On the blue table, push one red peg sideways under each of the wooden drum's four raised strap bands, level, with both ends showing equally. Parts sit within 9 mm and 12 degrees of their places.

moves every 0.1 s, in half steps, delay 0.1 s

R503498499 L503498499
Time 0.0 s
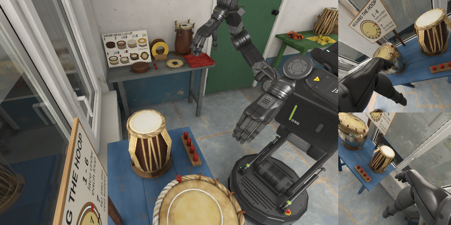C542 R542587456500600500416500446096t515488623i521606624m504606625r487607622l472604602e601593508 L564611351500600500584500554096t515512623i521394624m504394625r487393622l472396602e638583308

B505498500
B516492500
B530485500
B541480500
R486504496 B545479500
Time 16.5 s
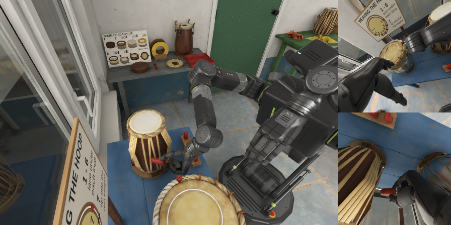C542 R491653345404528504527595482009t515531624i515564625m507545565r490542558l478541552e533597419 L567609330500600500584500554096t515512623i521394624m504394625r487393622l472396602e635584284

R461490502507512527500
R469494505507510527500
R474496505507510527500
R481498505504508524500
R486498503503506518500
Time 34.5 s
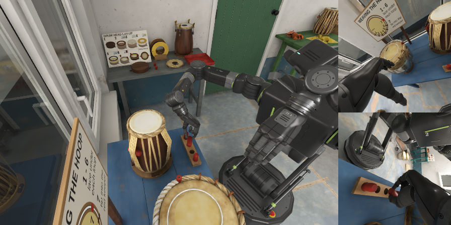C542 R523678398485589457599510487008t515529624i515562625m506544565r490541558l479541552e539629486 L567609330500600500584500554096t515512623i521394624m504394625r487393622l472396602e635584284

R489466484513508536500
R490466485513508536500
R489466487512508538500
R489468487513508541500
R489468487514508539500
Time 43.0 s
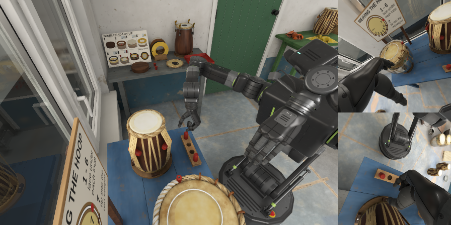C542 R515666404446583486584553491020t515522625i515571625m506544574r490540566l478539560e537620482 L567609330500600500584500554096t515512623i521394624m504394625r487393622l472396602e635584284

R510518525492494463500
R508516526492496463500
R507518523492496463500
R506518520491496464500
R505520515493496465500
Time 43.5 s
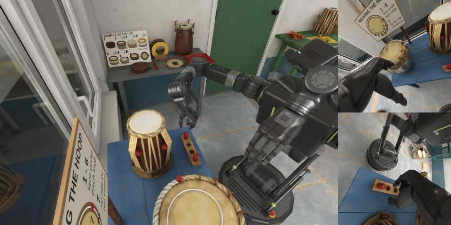C542 R518671410476594477597523492020t515522625i515571625m506544574r490540566l478539560e540624486 L567609330500600500584500554096t515512623i521394624m504394625r487393622l472396602e635584284

R503518511494496471500
R501514505496496476500
R501510503497496482500
R502506501499498490500
hold
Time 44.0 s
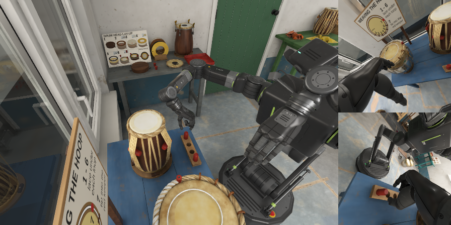C542 R519675412497596473600502495020t515522625i515571625m506544574r490540566l478539560e538626485 L567609330500600500584500554096t515512623i521394624m504394625r487393622l472396602e635584284

hold
hold
R503512499
R503524502
R503532502
R502532501500500500500
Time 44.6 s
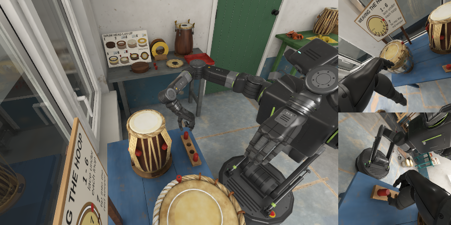C542 R519679412498596473600500495020t515522625i515571625m506544574r490540566l478539560e538627485 L567609330500600500584500554096t515512623i521394624m504394625r487393622l472396602e635584284

R503530499
R503524499
R503514499
hold
hold
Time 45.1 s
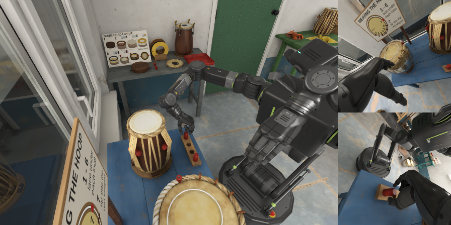C542 R519686412499596473600500495020t515522625i515571625m506544574r490540566l478539560e538629484 L567609330500600500584500554096t515512623i521394624m504394625r487393622l472396602e635584284

R503496499t500503500i500497500
Rt500506500i500495500
hold
Rt500505500i500495500
Rt500505500i500495500
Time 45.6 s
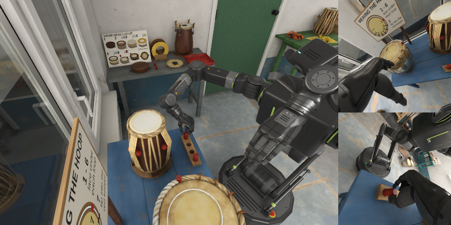C542 R519686412498596473600500495012t515528625i515567625m506544574r490540566l478539560e538629484 L567609330500600500584500554096t515512623i521394624m504394625r487393622l472396602e635584284

Ri500495500
Rt500501499i500498499
Rt501506498i501494498m500500498r500500499l501500499
R503496499t501508498i501493498m500500497r500500497l501500497
R503482499m500500497
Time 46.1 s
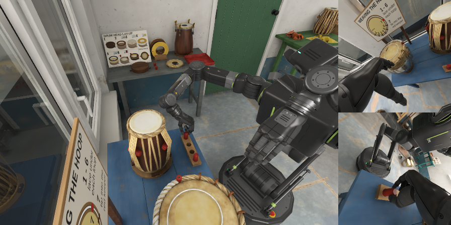C542 R519686412498596473600500495009t515530624i516564625m507544573r490540565l479539559e538629484 L567609330500600500584500554096t515512623i521394624m504394625r487393622l472396602e635584284

R501466498m500500497r500500497l501500497
R497456498m500500497r500500497l500500498
R489456495m500500497l500500498e495480492
R472458492m500500497r500500497l500500498e488480481
R458462488498498503500
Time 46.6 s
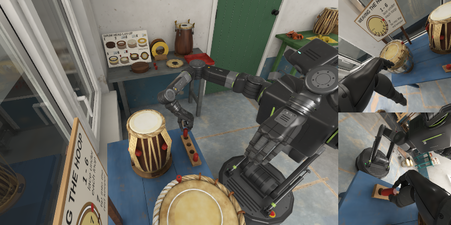C542 R518679412498596472600500495009t515530624i515564625m507544569r490540561l479539555e538627484 L567609330500600500584500554096t515512623i521394624m504394625r487393622l472396602e635584284

R459470491493492515500t500506498m500500497r500501498l500501498
R463474499490484524500
R467478508487482529500
R467480513486482531500m500500499r500501499l500501499
R466482517485480533500
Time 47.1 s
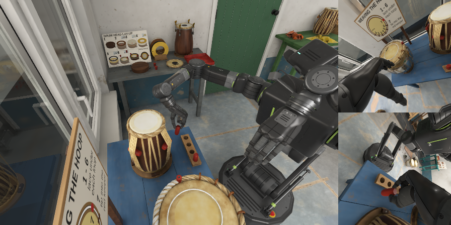C542 R508672411489593466599513503009t515530624i515564625m507544565r490541558l478540553e536624481 L567609330500600500584500554096t515512623i521394624m504394625r487393622l472396602e635584284

R466482517485480533500
R465480519485480533500
R464480520485482533500
R464480520485482533500
R465480519485482533500
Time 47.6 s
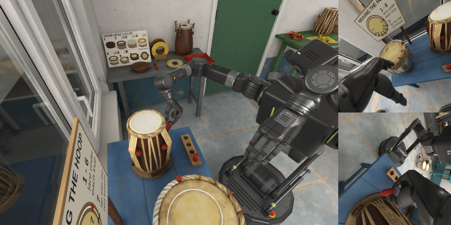C542 R498667415471582451590541515009t515530624i515564625m507544565r490542558l478541552e540624487 L567609330500600500584500554096t515512623i521394624m504394625r487393622l472396602e635584284

R464482518486480531500
R464482518484482530500
R464482513484482530500
R465480511484484530500
R464480509484482530500
